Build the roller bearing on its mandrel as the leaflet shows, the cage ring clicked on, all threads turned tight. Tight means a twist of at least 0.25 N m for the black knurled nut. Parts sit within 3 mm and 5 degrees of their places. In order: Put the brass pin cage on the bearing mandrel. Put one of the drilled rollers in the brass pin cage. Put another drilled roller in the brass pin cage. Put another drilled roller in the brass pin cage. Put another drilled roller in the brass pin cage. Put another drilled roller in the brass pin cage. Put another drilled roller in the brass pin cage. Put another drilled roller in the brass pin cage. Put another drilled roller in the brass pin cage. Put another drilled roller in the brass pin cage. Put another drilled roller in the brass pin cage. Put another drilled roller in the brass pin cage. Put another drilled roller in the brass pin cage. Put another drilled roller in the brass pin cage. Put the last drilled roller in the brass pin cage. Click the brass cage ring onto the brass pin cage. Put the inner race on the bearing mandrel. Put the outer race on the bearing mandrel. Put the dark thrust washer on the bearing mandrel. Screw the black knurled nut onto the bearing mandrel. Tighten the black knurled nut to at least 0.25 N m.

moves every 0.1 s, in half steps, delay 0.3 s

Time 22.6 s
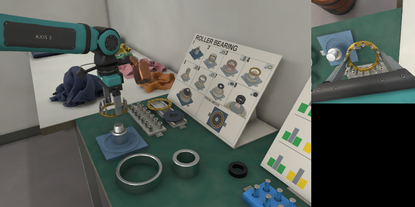C526 R460598441500600501452499588096

R519554430
R511578453
R505578474500502500500
R502564487
R500542494
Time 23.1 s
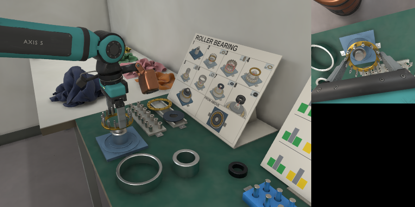C526 R465600422500600500455500589096

R497524497
R498510499
hold
hold
hold
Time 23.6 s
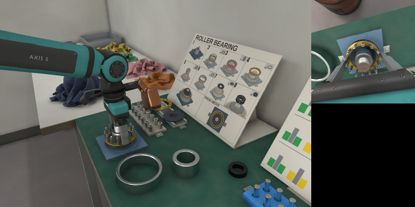C526 R466611419500600500455500590096

hold
R498506501
R499514502499498498500
R499518502
R498516501
hold
R498504499
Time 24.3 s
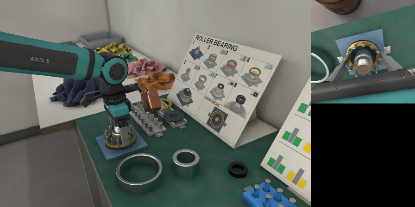C526 R466613419500600500455500589096

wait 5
R498500501
hold
hold
R498500499500500500510
hold
hold
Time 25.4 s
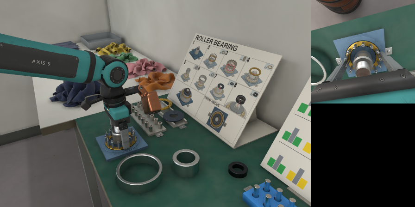C526 R466615420500600500455500589096

hold
R498488501
R498472501
R501446502
R505422503
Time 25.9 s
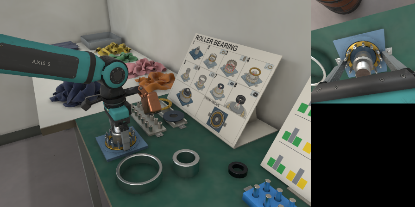C526 R466616420500600500455500589106

R520416511
R537430521
R562460534
R584490547
R597510555
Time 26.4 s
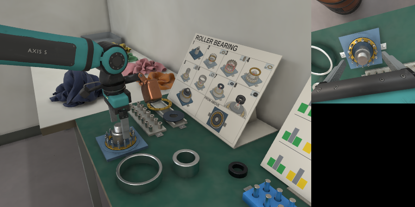C526 R468604421500600500455500589106

R600524557
R582532547500502500460
R557536532499502498460
R532534516501500498460
R512524507501500498460
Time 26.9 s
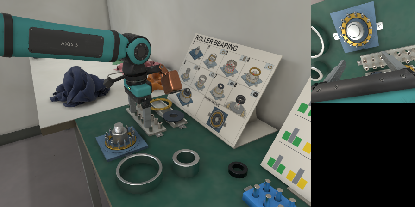C526 R485603430500600500455500589106

R503514503502500499460
R498504501500500500460
R498500501500500500460
R498498499500500500477
hold
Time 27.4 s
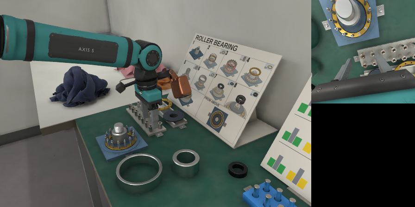C526 R491609433500600500455500589056

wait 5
R498496501
hold
R498494501
hold
hold
hold
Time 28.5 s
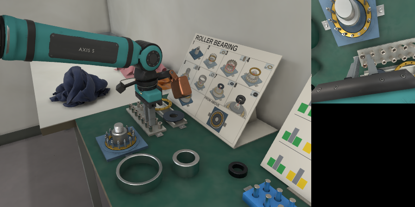C526 R491609433500600500455500589022

hold
R498512499
R497524497
R497530497
R498524499
hold
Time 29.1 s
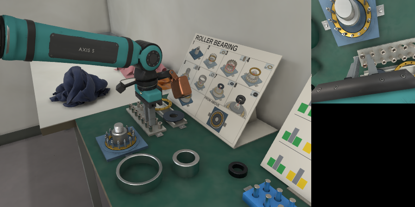C526 R491609433500600500455500589022

hold
R498500499
hold
hold
hold
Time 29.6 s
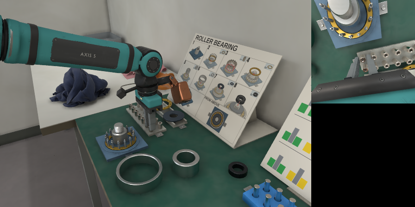C526 R491614433500600500455500589022

R498498501499500498486
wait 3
R498488499
R496470499
R480450497
R453432495
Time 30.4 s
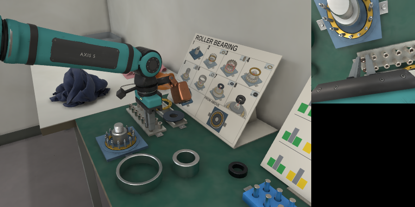C526 R491614433501600500455501589015

R423430491
R394438487
R381456484
R377472485
R394490487
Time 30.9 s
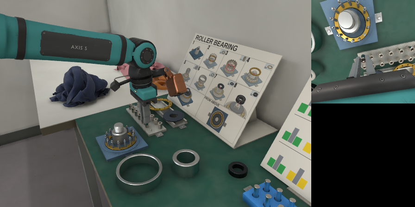C526 R485606433501600500455501589015

R423506491
R452514493
R476516496
hold
hold
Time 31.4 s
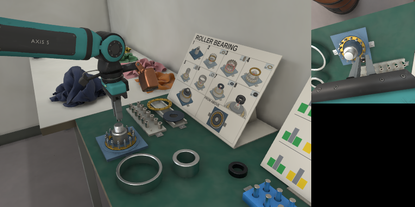C526 R464601430501600500455501589015

R498500499
hold
hold
hold
R499510498501500502500
R501524498
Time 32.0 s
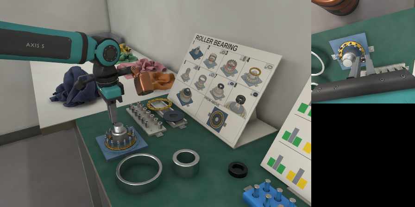C526 R461603430501600500455501589015

R501538498
R501544498
R499540498
R498532499
R498518501
hold
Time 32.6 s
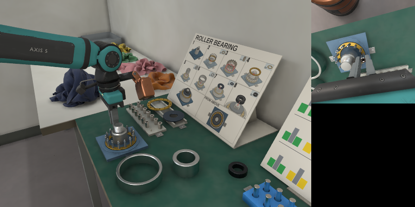C526 R461608430500600500455500589015

hold
hold
hold
R498500499500500500510
R498500499500500500504
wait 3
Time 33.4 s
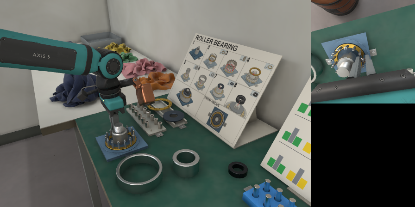C526 R461612430500600500455500589015

hold
R499494498
R499478498
R500458500
R506430505
R517410508
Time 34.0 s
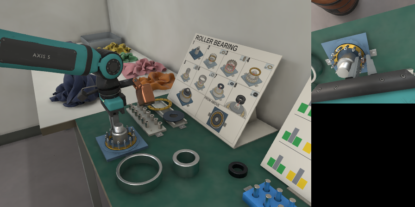C526 R461613429500600500455500589019

R538414516
R559434525500500500504
R583472536
R600508542
R603538541
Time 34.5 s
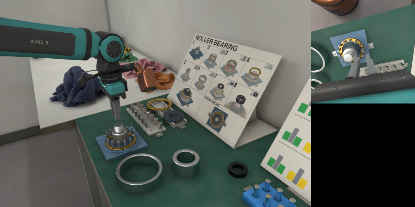C526 R465599431500600500455500589020

R593554536
R568556526
R540550516
R519536507
R505522503
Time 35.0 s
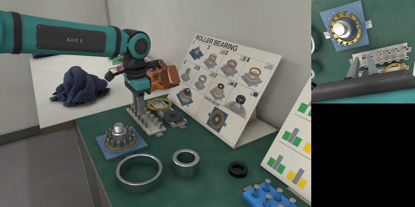C526 R484603439499600500455500589023

hold
hold
hold
R498498499
hold
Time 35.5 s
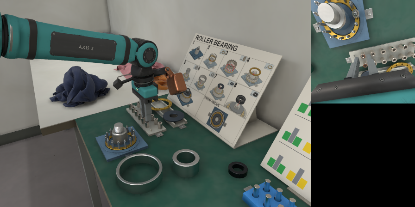C526 R487609440500600500455500589023

hold
R498512499
R498524499500498500500
R498530499
R498524499
hold
R498504499
hold
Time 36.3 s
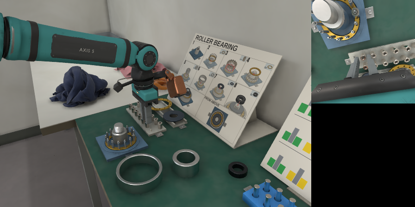C526 R487612440500600500455500589023

hold
R498498499499500498486
hold
hold
hold
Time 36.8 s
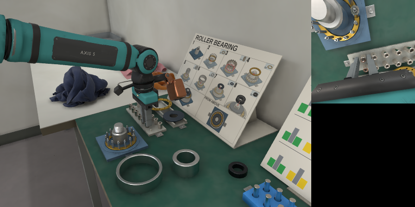C526 R487614440500600500454500589022

R498494501
R498480499
R496462495
R488438481
R478424460
R465426435
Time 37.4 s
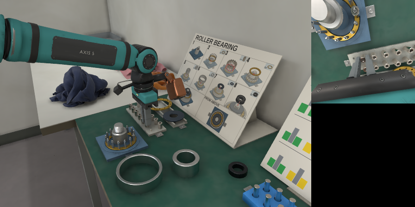C526 R487614440500600500454501589015

R454436411
R445454397
R442468392
R443488396
R450504404
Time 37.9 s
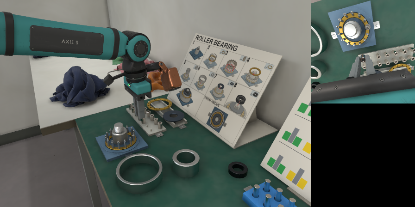C526 R482601429501600500454500589015

R461518430
R477526455
R488524481
R496518493
hold
